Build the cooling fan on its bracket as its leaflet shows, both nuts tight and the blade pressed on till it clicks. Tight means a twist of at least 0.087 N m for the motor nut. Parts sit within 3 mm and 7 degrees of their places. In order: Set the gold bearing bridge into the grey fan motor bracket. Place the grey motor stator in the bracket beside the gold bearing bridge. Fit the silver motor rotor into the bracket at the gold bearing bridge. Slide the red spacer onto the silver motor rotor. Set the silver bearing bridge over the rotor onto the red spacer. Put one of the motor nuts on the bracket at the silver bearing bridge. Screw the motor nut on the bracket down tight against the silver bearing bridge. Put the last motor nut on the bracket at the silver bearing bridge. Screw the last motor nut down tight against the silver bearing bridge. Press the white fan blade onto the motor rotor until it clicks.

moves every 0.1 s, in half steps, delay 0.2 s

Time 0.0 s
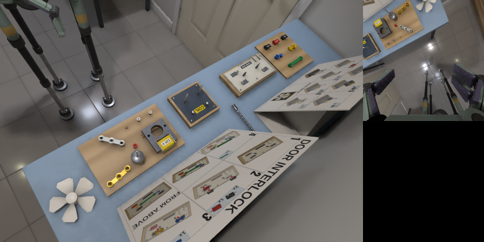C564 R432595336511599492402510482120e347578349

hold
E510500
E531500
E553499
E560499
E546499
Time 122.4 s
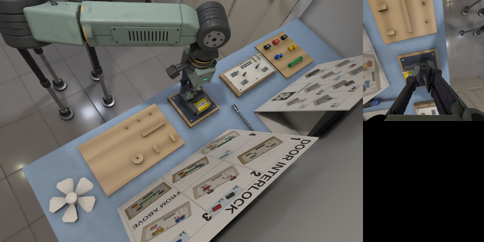C564 R525637339500600500454500589012e435584338

R499500498500390500500
R498500501500390500500
R498500501500388500500
R501502502500390500500e507524492
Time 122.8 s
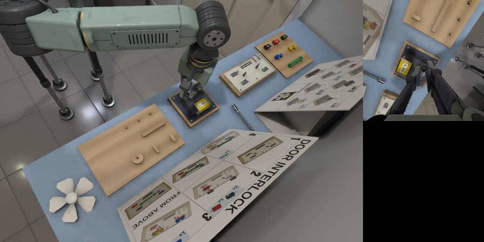C564 R525637339500600500406500533012e435588337

R501500502500388500500
R500500503500386500500
R498500501498388501500
R498500501498386501500
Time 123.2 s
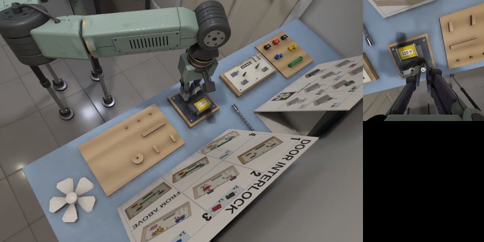C564 R525637339500600500410500456012e436592335

R500500500500390500500
R499500498500388500500
R497502500500390500500
R498502501500390500500
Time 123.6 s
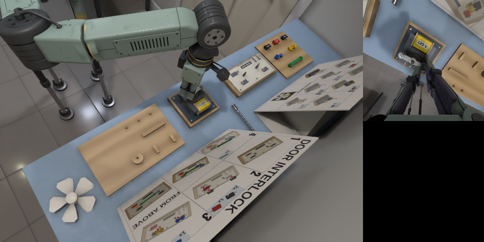C564 R524637339500600500470500405012e436595334

R500500500500388500500
R500500500501388502500
R499500498501388502500e500502500
R499500498500390500500e496492501
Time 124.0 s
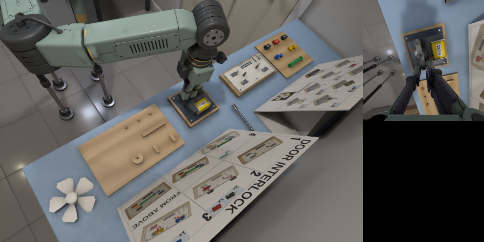C564 R524637339500600500549500413012e436597334

R499500498500390500500
R500500500500388500500
R501500502500388500500
R503500500500390500500
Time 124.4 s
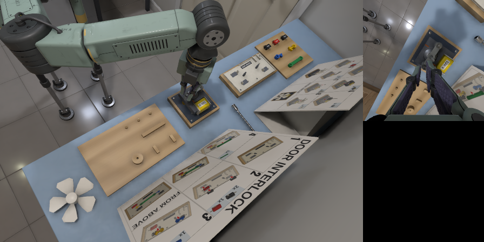C564 R524637339500600500597500474012e436597334

R503500500500390500500e500488503
R503500500500390500500
R503500500500394500500
R501508502500434500500
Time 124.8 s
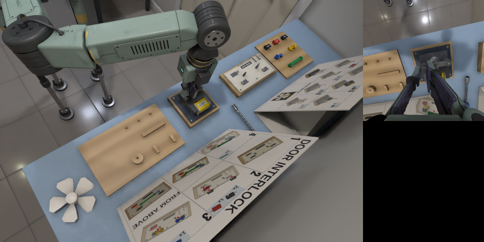C564 R524637339500600500586500552012e437598334

R501514502500474500500
R500510500
R500504500500500500500
hold
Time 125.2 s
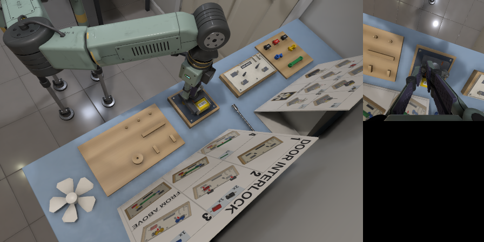C564 R525639340500600500559500581012e437599334

R500500500500500500488
hold
hold
hold
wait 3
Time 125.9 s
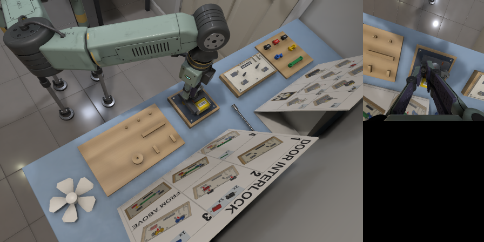C564 R525639339500600500559500581009e437599333

hold
hold
hold
R500500500500524500500
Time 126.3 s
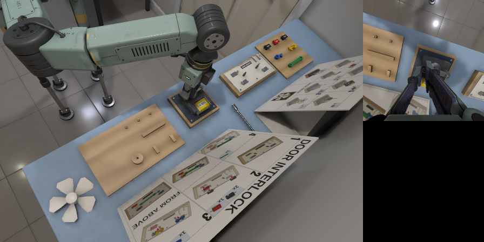C564 R525639339500600500559500581007e437599333

R498500501500566500500
R498500501500598500500
R498500501500608500500
R498500501500614500500
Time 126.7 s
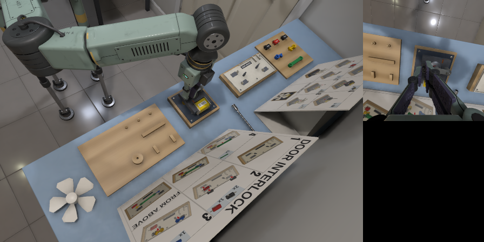C564 R524639339500600500575500566006e437598333

R498500501500612500500
R500500503500610500500
R501500502500610500500
R501500502500614500500
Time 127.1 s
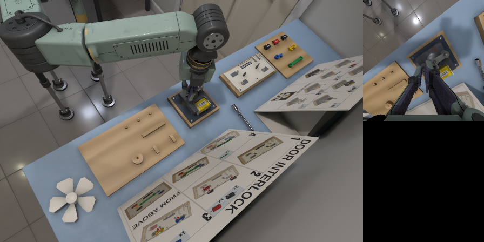C564 R524639340500600500600500493006e436596334

R501500502500612500500
R500500500500612500500
R500500500500612500500
R500500500500612500500
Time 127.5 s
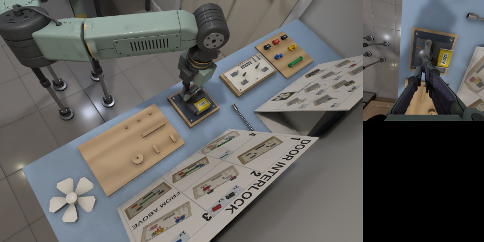C564 R524639340500600500565500424006e436593335

R500500500500614500500
R500500500500614500500
R500500500500612500500
R502500499500610500500e500496503
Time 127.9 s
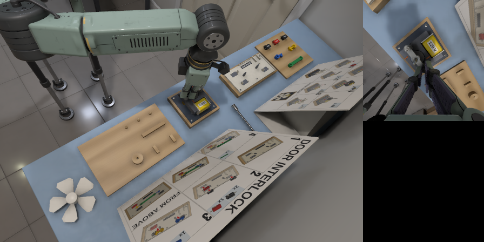C564 R525639340500600500490500401006e435589336

R502500499498612501500
R500500500498612501500e501492504
R499500498500612500500e500504497
R499500498500612500500
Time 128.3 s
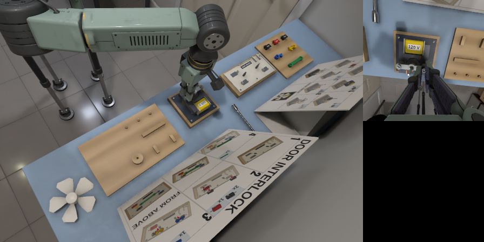C564 R525639340500600500421500439006e435587337

R499500498500614500500e500494503
R499500498498612501500e502506499
R499500498500610500500
R499500498500610500500
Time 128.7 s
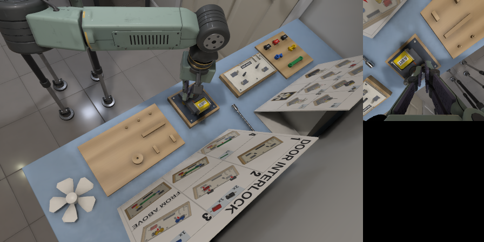C564 R525639339500600500401500516006e435586337

R499500498500612500500
R499500498500588500500
R500500500500544500500
hold
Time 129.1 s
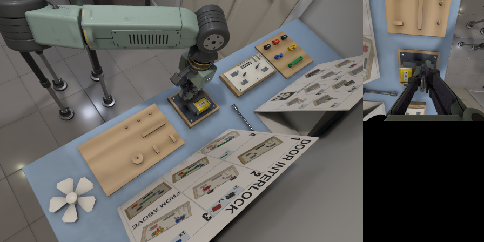C564 R525639339500600500443500582006e435585338

hold
R500498500500500500510
R500498500500500500506
hold
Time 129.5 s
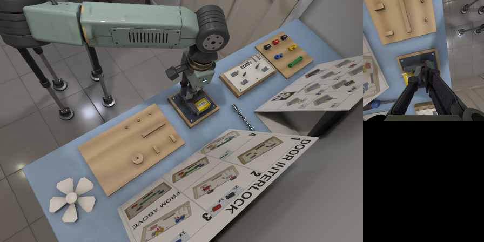C564 R525639339500600500459500591006e435584338

hold
hold
R500494500
R500488500500492500500
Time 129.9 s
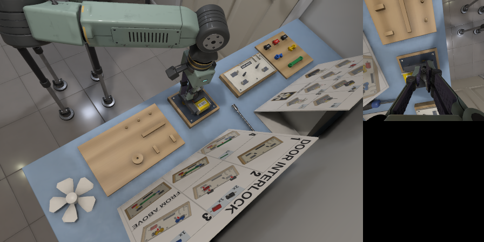C564 R525639339500600500459500591012e435584338

R500488500500456500500
R499496498500414500500
R499500498500394500500
R497502500500388500500
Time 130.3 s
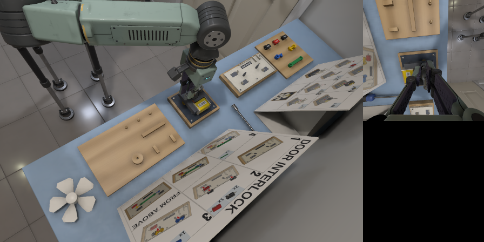C564 R525637339500600500442500581012e435584338

R498500501500388500500
R498500501500388500500
R501500502500390500500
R501500502500390500500
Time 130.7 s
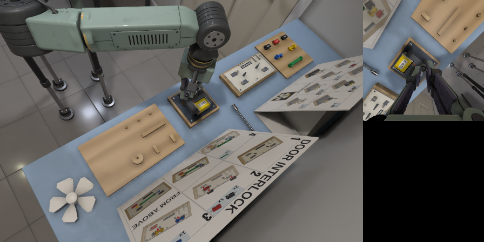C564 R524637339500600500401500514012e435588337

R500500503500388500500
R498500501500390500500
R498502501500388500500
R500500500500390500500
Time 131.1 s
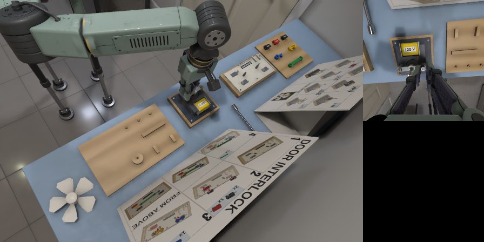C564 R524637340500600500421500438012e436591335

R500500500500390500500
R497500500500388500500e503518495
R497500500500386500500
R499500498500388500500
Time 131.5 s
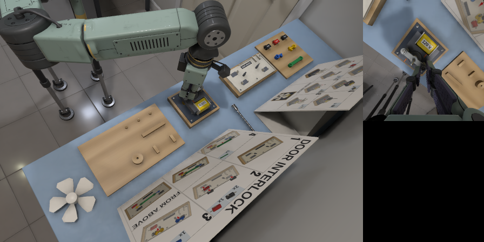C564 R524637340500600500490500401012e436594335

R500500500500390500500
R500500500500388500500
R499500498500390500500e499500498
R499500498500388500500e498490501
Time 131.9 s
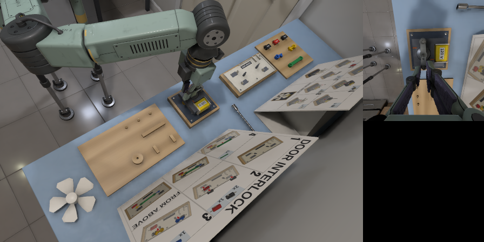C564 R524637339500600500565500424012e436597334

R500500500500386500500
R501500502500388500500
R503500500500390500500
R503500500500390500500
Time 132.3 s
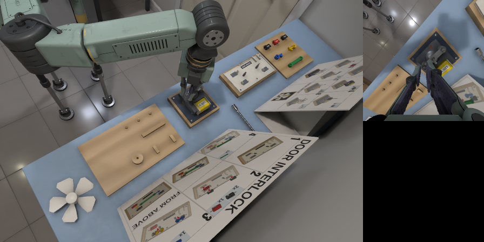C564 R524637339500600500600500495012e436597334

R503500500500388500500e500490503
R503502500498396501500
R501506502498434501500
R501514502500474500500
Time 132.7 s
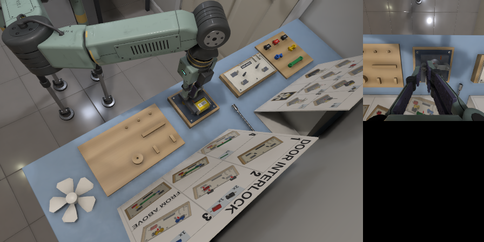C564 R524637339500600500574500567012e437598334

R500512500
R499506498500500500500
R500500500
R500500500500500500488
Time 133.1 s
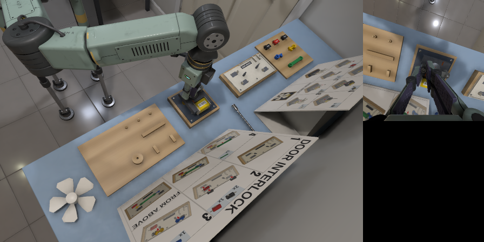C564 R525639340500600500559500581012e437599334

hold
hold
hold
hold
hold
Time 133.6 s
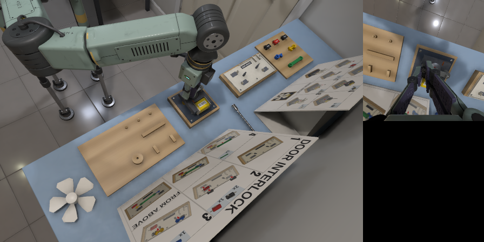C564 R525640339500600500559500581008e437599333

hold
hold
R501498502500508500500
R500498500500544500500
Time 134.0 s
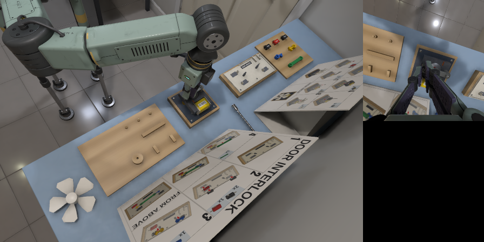C564 R524640339500600500559500581006e437599333

R498498501500584500500
R498498501500608500500
R498498501500612500500
R498498501500612500500
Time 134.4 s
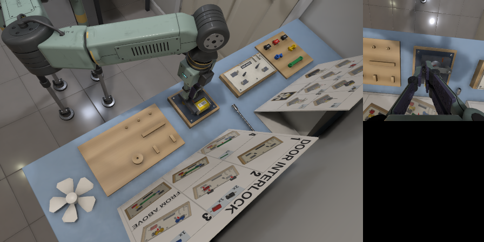C564 R524640339500600500580500560006e436598334

R498498501499610498500
R500498503499614498500
R501498502500614500500
R501498502500610500500e499476508
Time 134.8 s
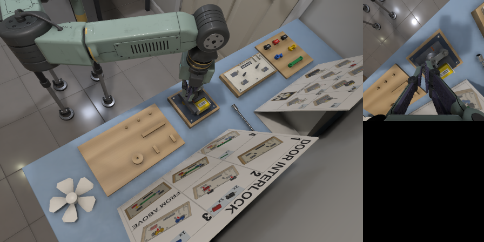C564 R524640340500600500599500484006e436595334

R501498502500610500500
R500498500500610500500
R500498500500612500500
R500498500500612500500
